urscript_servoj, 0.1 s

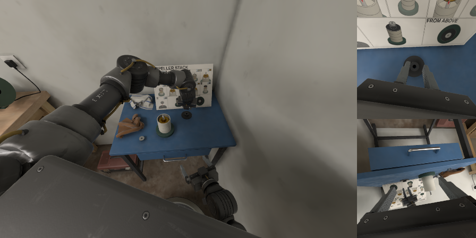R joints -24 -1 -32 130 -5 -49 -13, 346 19 870, 67 57 -47, -65 76 0, 110. L joints 89 11 -114 68 -57 -15 -24, 697 146 879, 42 6 -91, 13 -99 0, 33. Torso joints 763. Base. Head 18 50. Camera 123 24 1455, 61 20 -77, 31 -95 0
servoj([-0.4250, -0.0118, -0.5585, 2.2754, -0.0883, -0.8606, -0.2215]) # right
rq_move(0) # right
servoj([1.5495, 0.1858, -1.9819, 1.1803, -1.0005, -0.2632, -0.4236]) # left
rq_move(179) # left
set_torso([0.763])
set_base([0.000, 0.000, 0.0000])
set_head([0.3133, 0.8736])

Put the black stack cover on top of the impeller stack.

servoj([1.5459, 0.1851, -1.9833, 1.1770, -0.9968, -0.2641, -0.4257]) # left
rq_move(144) # left
set_base([0.000, 0.000, 0.0001])
